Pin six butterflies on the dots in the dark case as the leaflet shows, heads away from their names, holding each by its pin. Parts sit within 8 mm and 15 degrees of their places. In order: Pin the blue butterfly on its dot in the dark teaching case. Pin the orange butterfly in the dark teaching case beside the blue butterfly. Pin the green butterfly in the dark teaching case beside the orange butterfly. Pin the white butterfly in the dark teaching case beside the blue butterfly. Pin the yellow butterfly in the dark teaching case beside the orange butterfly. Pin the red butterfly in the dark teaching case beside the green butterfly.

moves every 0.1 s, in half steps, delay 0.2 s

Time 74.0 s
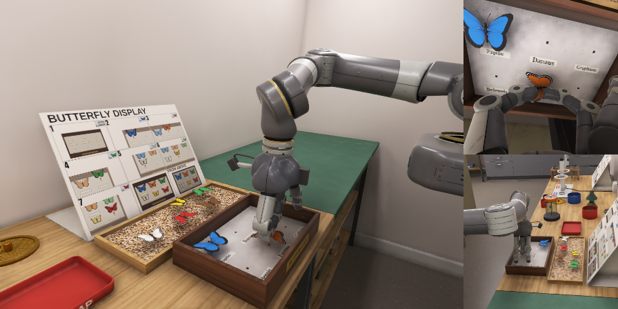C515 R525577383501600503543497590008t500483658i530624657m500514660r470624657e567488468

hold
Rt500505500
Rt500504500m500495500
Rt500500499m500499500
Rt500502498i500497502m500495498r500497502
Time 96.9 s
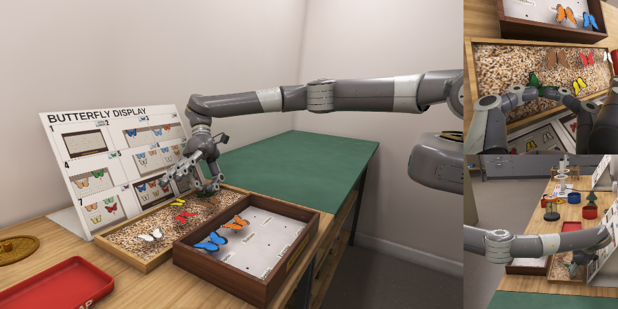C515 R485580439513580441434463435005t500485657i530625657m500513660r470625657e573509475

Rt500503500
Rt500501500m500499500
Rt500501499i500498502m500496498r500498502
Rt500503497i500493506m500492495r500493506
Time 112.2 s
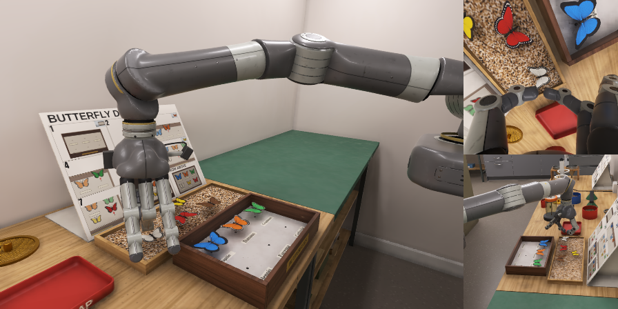C515 R461572376502600497543497410008t500484658i530619662m500515660r470625657e545486424

R510516504
R506510502
R502506500
hold
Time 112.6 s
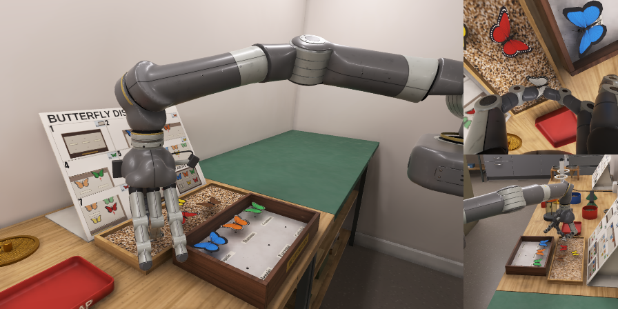C515 R463576378502600497544497410008t500484658i530619662m500515660r470625657e546487428

hold
hold
hold
R500498502
hold
R500498500
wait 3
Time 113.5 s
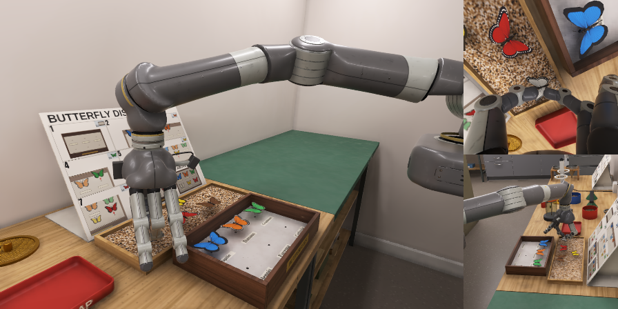C515 R464577378502600497544497410008t500484658i530619662m500515660r470625657e546487428

Rt500505500m500495500
hold
Rt500505500
Rt500504500m500495500
Rt500500499m500499499
Rt500502498i500504497m500495497r500498502
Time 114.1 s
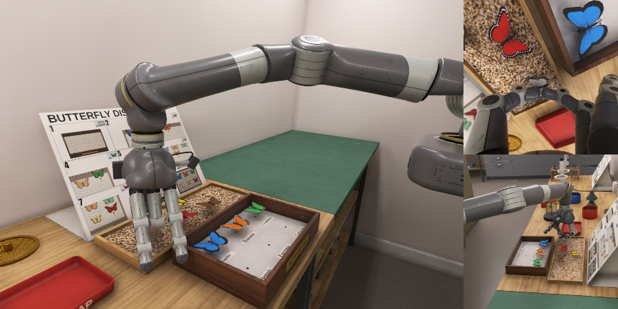C515 R463577378502600497544497410000t500488658i530619662m500511660r470625657e546487428

Ri500499501m500496498r500493506
Rt500503498m500495498
Rt500501500i500496503m500498500r500494505
R500498500r500496503
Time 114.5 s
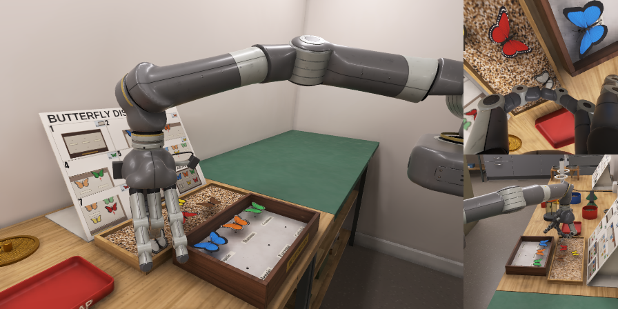C515 R463577378502600497544497410000t500489657i530620661m500509659r470623659e546487428

Rr500496503
Ri500498501m500498499
Rt500502499i500497502r500497502
Ri500496503
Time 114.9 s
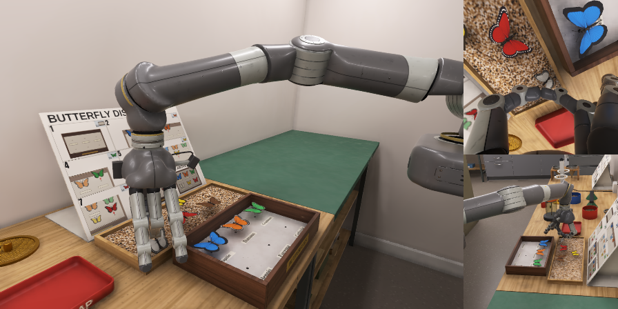C515 R463577377502600497544497410000t500488658i530615665m500509660r470615665e546487428

R500498500i500496503r500497502
Rr500497502
Ri500498501
hold
R500498502
Rt500501499
hold
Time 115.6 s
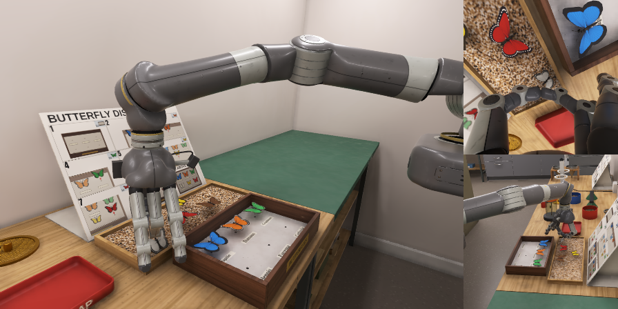C515 R463576377502600497544497410000t500489658i530610668m500509660r470611668e546487428

hold
R502494500i500501499m500499499r500501499
R502486500t500498500i500507495m500502500r500506495e502496504
R500474500t500495500i500512491m500505500r500512491e504496506
R500470500i500512491m500505500r500513490e506488504
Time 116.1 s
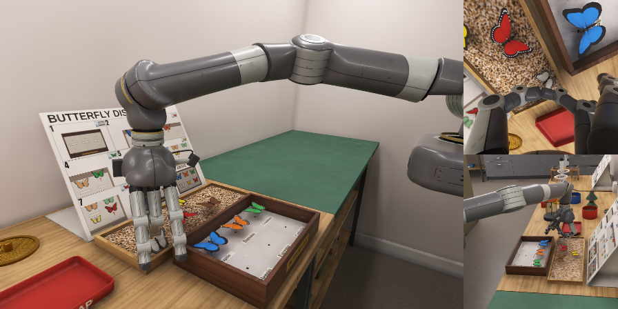C515 R463575378502600497544497410000t500488658i530611667m500509660r470611668e546486428

R500470500500492502500i500509493
R502470498500482504500
R504472498502468508500
R504474500503454510500
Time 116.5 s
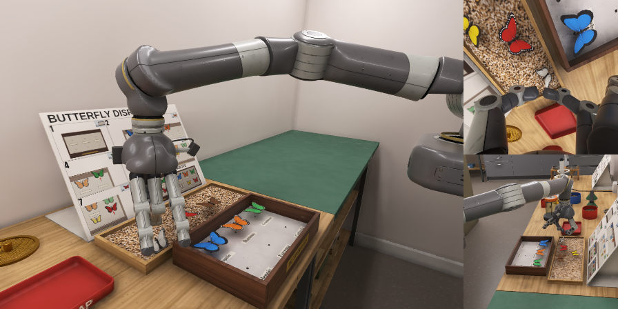C515 R463569378500600497548497412006t500484658i530624657m500514660r470624658e547484429

R504478500505444512500
R502480498507436514500e512498531
R504482500509434516500e510506535
R506484500511434517500
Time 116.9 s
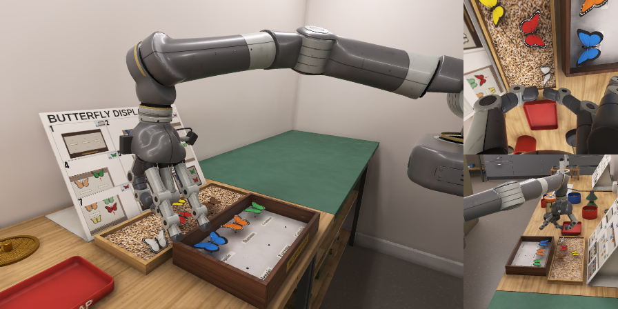C515 R464564377493600499576505435007t500484658i530625657m500514660r470624657e549480434

R504486500513434517500
R504488498515434517500e514504533
R504490498517434517500e512512533
R504492500519436517500e512510531
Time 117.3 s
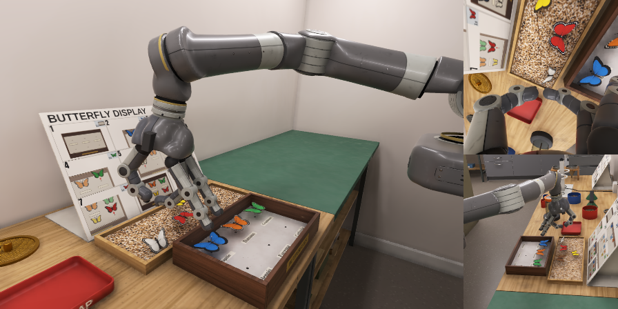C515 R465560377480598501596520483007t500484658i530625657m500514660r470625657e552481441

R504492500521436517500e513508529
R504494498525436517500e513510527
R504496500527438515500
R504498500527440513500e507510516
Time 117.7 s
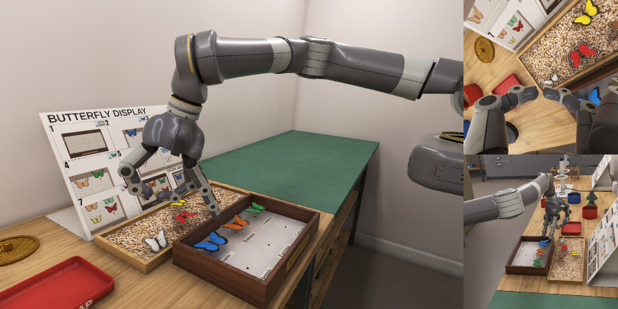C515 R465558377466594503588531535007t500484658i530625657m500514660r470625657e554483448

R502498500530440509500
R502498500534440506500e502510506
R502500498534440504500
R504502498534440504500e500512504
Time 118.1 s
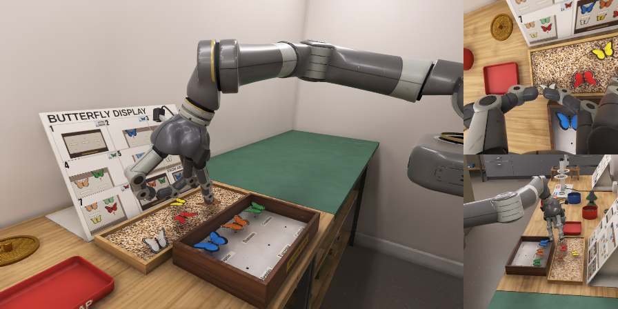C515 R465557377456590505559525577007t500484658i530625657m500514660r470625657e556485452

R504504500536442504500
R504504500538444502500
R504504498538444502500e498504498
R502506498538442502500
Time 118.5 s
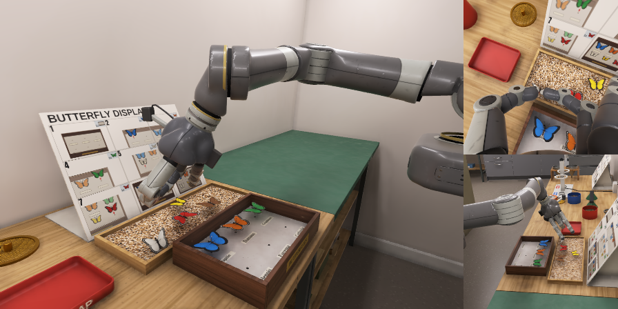C515 R466558377451587508517501599007t500484658i530625657m500514660r470625657e556487452

R504508498538444500500e500506502
R504506498540446500500e498504498
R504508498540444500500
R502510498542444500500
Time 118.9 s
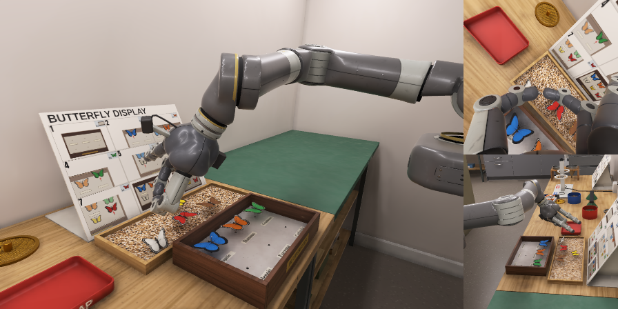C515 R467559377446583511474471592007t500484658i530625657m500514660r470625657e556487452

R502508498542446496500e496498494
R504510496542448492500e493500488
R504512498543448490500e493496486
R504512498543448488500e493496486
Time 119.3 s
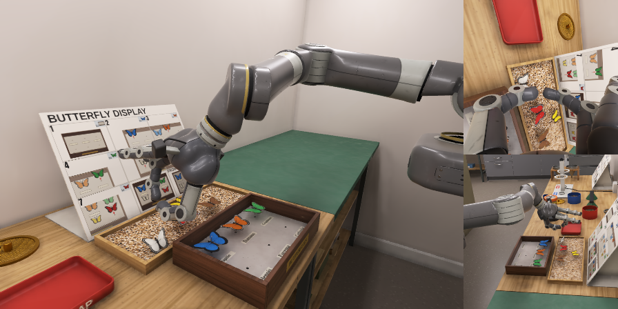C515 R467561376442581513440447560007t500484658i530625657m500514660r470625657e555487451

R504512498543448486500e493496486
R504512498545448484500e491496482
R504512498545448484500e491496482
R502512496543448484500e493494484
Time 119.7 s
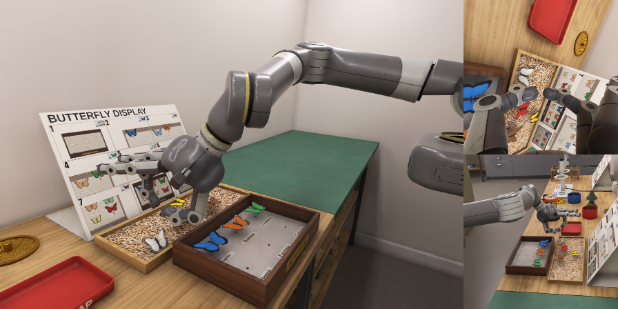C515 R468564376444581517420442511007t500484658i530625657m500514660r470625657e554486449

R502514498541446484500e493496484
R504514498541448482500e493502486
R504512498541450484500e493502486
R504514498539452486500e493504486
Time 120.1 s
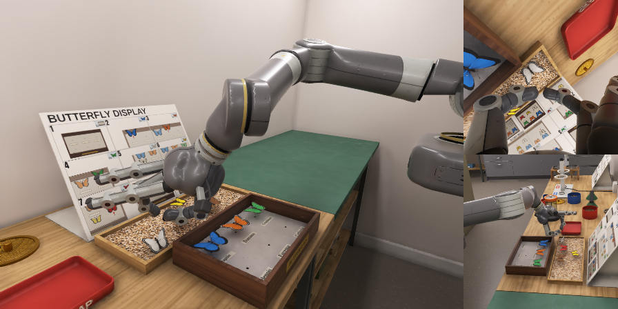C515 R468567375446581521419456460007t500484658i530625657m500514660r470625657e552486445

R504512498533458488500
R502510498527466489500
R502506500518476493500
R502504500510486495500
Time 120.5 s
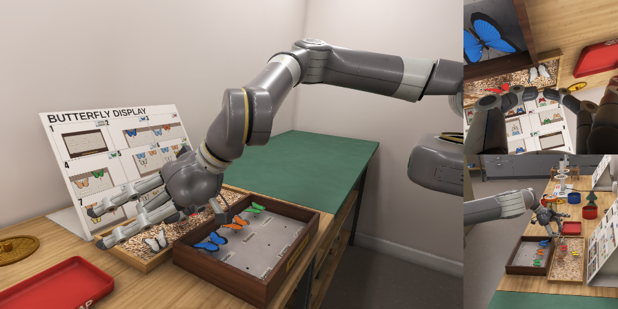C515 R469570375446580525436480426007t500484658i530625657m500514660r470625657e551486442

R502502500504494498500
hold
R500500500
hold
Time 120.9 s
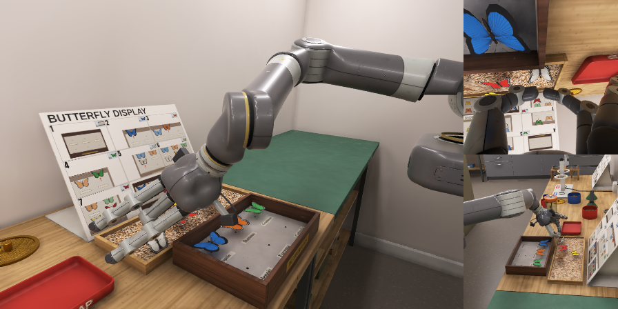C515 R470571375446580526443488418007t500484658i530625657m500514660r470625657e551486441

hold
R500506498498500500500
R502514498494500500500
R502520498492502502500e501524512
R502522498492502502500
R500524498492500502500
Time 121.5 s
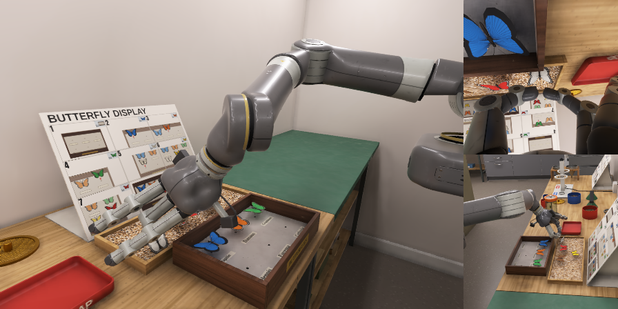C515 R470572375446581524443486419007t500484658i530625657m500514660r470625657e551487442

R496520500494500502500
R496518502
R494514502
R494510502
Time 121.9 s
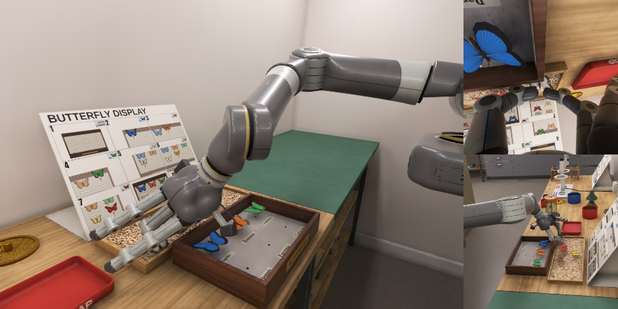C515 R469577374445581520442481420007t500484658i530625657m500514660r470625657e551492444

R496506502
hold
R498500500
hold
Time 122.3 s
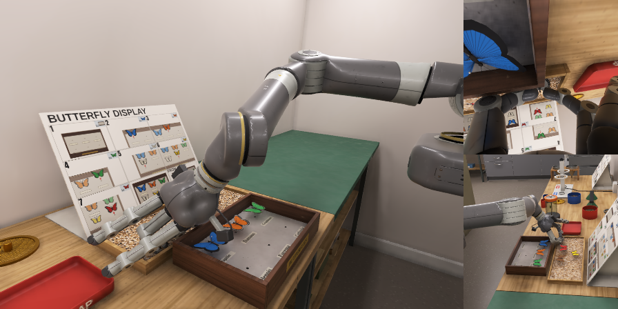C515 R468580375445581520442481421007t500484658i530625657m500514660r470625657e551493444

R500500500
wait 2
Rt500505500m500496500
Rt500506500m500495500
hold
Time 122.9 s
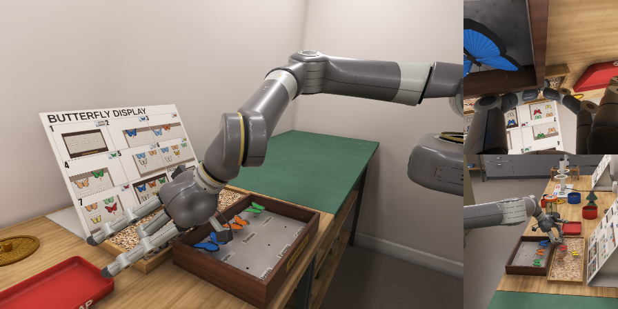C515 R468580375445581520443481420007t500484658i530625657m500514660r470625657e551493444

Rt500504500m500495500
Rt500500499m500499499
Rt500502498i500497502m500495497r500497503
Rt500505497i500493506m500491495r500493506
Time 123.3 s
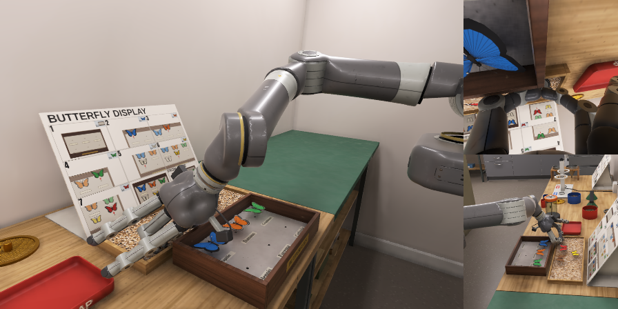C515 R468580375445581520443481420000t500489658i530625657m500509660r470625657e551493444

Rt500505497i500492507m500492496
Rt500503499i500492506m500497499r500492506
Ri500492506m500496498r500492506
R502500500t500503498r500492506
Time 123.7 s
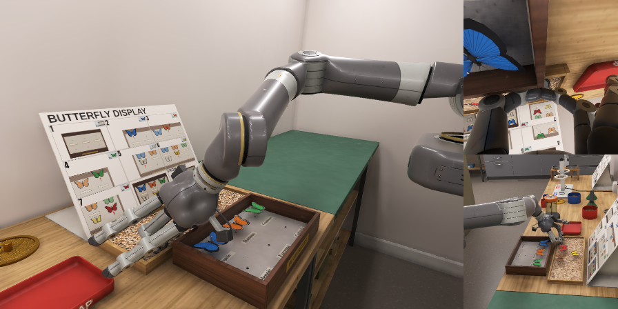C515 R468580375445581520443481420000t500489657i530620661m500507659r470619662e551493444

Rt500504498i500493505m500495498r500492505
Ri500493504
R500500500m500494497r500496502
Rt500505497i500496502m500493496r500495503
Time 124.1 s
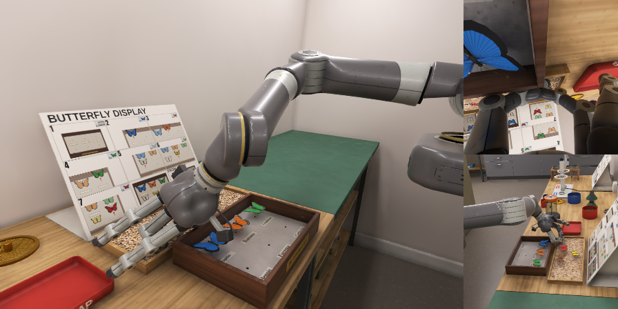C515 R468580374445581520443481420000t500490657i530612667m500507659r470610668e551493444

Ri500494503m500492496r500493504
R500498500t500506497i500493504r500493504
Rt500506496i500493504m500491495r500494503
Ri500494503r500495502
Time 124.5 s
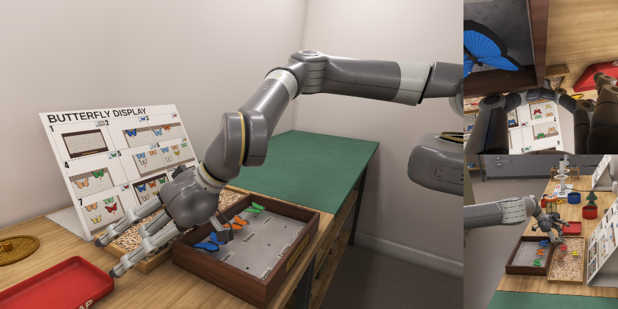C515 R468580374445581520443481420000t500490657i530605671m500507659r470604672e551493444

hold
Rt500507496i500497501m500490495r500497501
hold
hold
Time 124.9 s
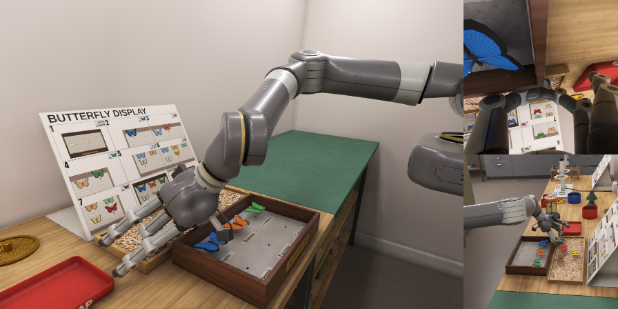C515 R468579374445581520443481420000t500490657i530597675m500507659r470597675e551493444

R502498500
R502496500
R500490500
R500484500e502500504
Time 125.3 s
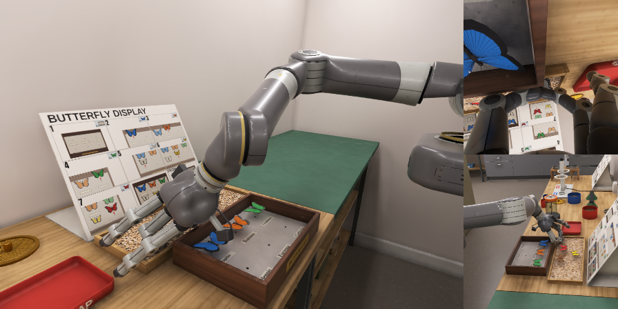C515 R468579374445581520443481420000t500490658i530595676m500507660r470596676e551493444

R500474500
R502468500498500500500
R504462500498500502500i500499500r500499501
R510460499496500502500
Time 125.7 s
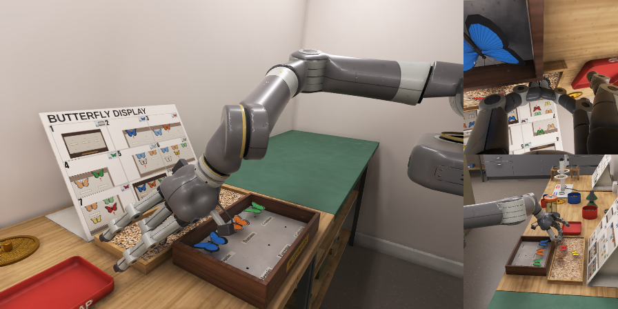C515 R468576374445581520443481420000t500490658i530595676m500507660r470596676e551492444

R520462497490498503500e517484527
R532468494486496503500e524492541
R544472492480496499500e530496550
R553474489476496493500e532496550
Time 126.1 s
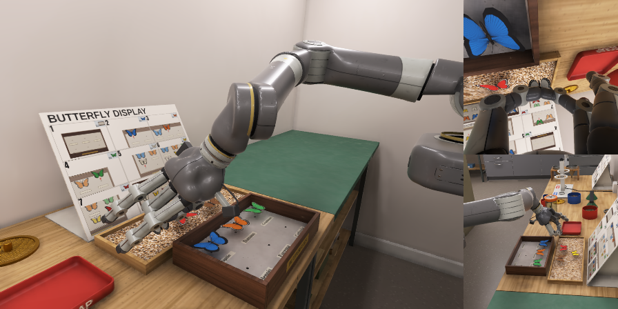C515 R471567374444581516444476421000t500490658i530594676m500507660r470595676e554486448

R557478487477498483500e528496541
R559484487477498473500e524496533
R557490487480498465500e517500523
R557492487480498463500
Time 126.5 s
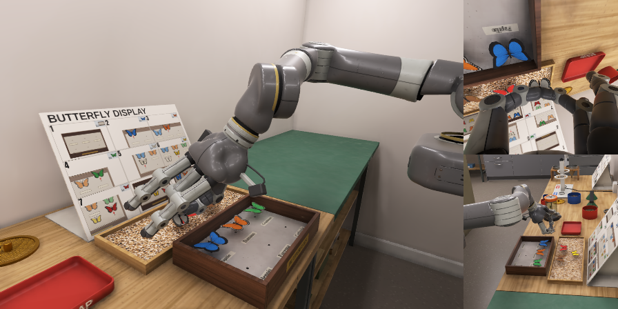C515 R482562371448585501444467424000t500490658i530594676m500507660r470595676e560485458

R559494487478498461500
R559498487480496457500
R553504489485496449500e490514492
R547508488489498445500e477516475
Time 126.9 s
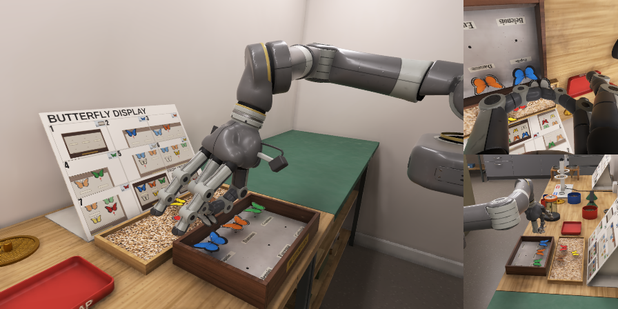C515 R495560368471595486437471428000t500490658i530594676m500507660r470595677e564485463

R537510488493498448500
R528508491496496454500
R520506495498496466500
R512506497499498478500
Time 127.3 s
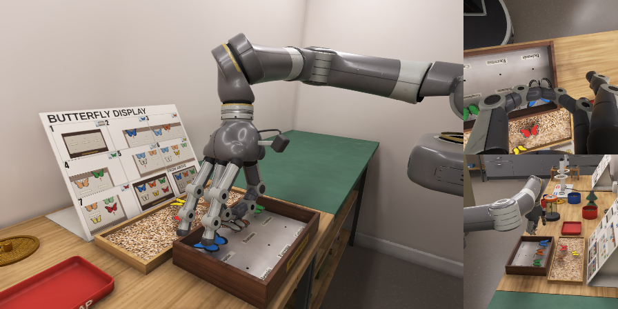C515 R507561366508597478431489429000t500490658i530594676m500507660r470595677e561488460

R506504498
hold
hold
hold
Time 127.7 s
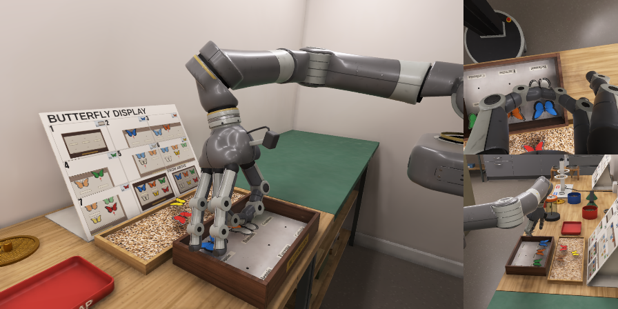C515 R510562365525594477431500427000t500490658i530594676m500507660r470595677e557489455

R504508498498500498500
R506518494498500496500
R506532494498498496500
R506544494496498496500
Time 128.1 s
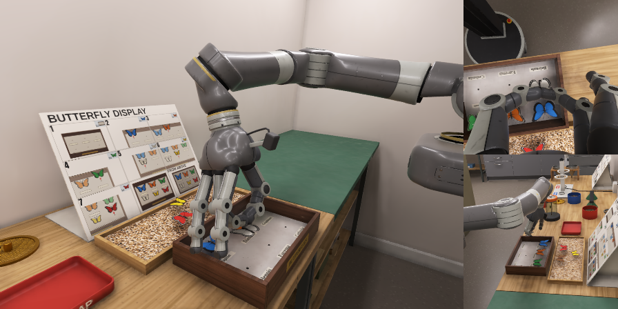C515 R511563364526594476431501427000t500490658i530594676m500507660r470595677e557489455

R506546494
R502538498
R502528498500500500500
R502520500
